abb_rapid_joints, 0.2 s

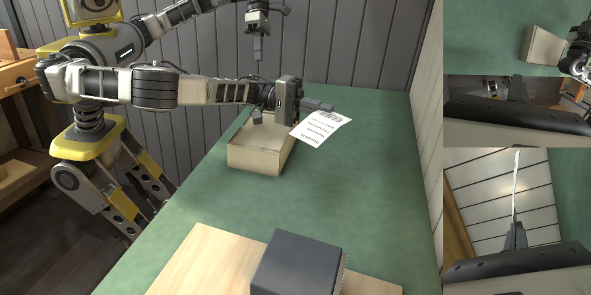R joints 96 22 -112 85 7 -87 20, 669 -184 175, 89 -45 0, 1 2 -100, 0. L joints 113 44 -96 90 -58 78 34, 484 133 201, 7 -45 -89, -22 -88 42, 0. Torso joints 352. Base. Camera 581 -878 492, -19 83 -52, 98 20 -4
T_ROB_R: MoveAbsJ [95.8,22.5,-111.8,85.3,6.5,-87.3,20.4], vmax, fine, tool0;
T_ROB_R: g_MoveTo 0.2;
T_ROB_L: MoveAbsJ [113.0,44.4,-96.4,90.0,-58.2,77.6,34.1], vmax, fine, tool0;
T_ROB_L: g_MoveTo 0.0;
Set_torso [352.4];
Set_base [0.0,0.0,0.0];

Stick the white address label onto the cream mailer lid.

T_ROB_R: MoveAbsJ [97.0,24.3,-112.9,98.6,3.4,-90.0,23.1], vmax, fine, tool0;
T_ROB_R: g_MoveTo 0.0;
T_ROB_L: MoveAbsJ [113.1,44.4,-96.4,90.0,-58.2,77.6,34.2], vmax, fine, tool0;
